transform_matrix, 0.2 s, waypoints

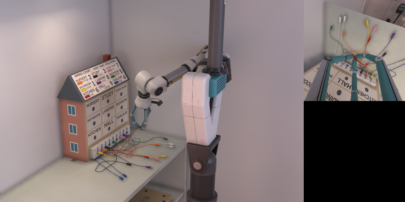R 465 -387 159, 22 -26 -94, 24 95 -21, 8, tips 0 -10 198, 10 5 199, -9 5 199. Base. Camera -472 1439 1011, 41 -85 -33, -90 -43 -1
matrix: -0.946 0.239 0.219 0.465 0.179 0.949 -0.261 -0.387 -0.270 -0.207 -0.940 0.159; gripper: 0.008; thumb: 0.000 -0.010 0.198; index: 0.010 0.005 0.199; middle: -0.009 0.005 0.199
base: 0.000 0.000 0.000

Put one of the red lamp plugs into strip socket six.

matrix: -0.865 -0.095 0.494 0.483 -0.283 0.903 -0.322 -0.401 -0.415 -0.418 -0.808 0.150; gripper: 0.000; thumb: 0.000 -0.007 0.198; index: -0.003 0.002 0.195; middle: 0.006 0.002 0.193
